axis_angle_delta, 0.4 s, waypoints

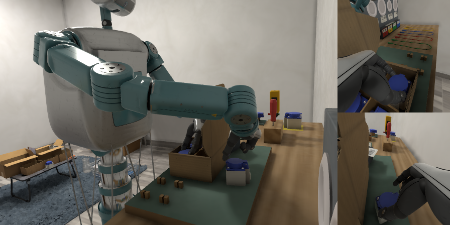R 546 -54 894, -44 24 -87, 49 87 0, 43, tips 15 7 124, 15 87 126, 6 43 74. L 382 -42 873, -40 -41 -82, -72 69 0, 26, tips 14 -18 124, 15 -73 125, 6 -45 62. Base. Camera 701 -682 1139, -50 85 -18, 87 49 -8

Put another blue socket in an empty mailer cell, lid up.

right position: 0.0 0.0 -2.5; rotation: 0.04 0.05 1.00 0.8; gripper: 3.2; thumb: 0.0 0.7 0.0; index: 0.0 -0.8 0.0; middle: 0.0 0.0 0.0
left position: 0.0 0.0 0.3; gripper: 3.0; thumb: 0.0 0.3 0.0; index: 0.0 -0.2 0.0; middle: 0.0 0.0 0.0
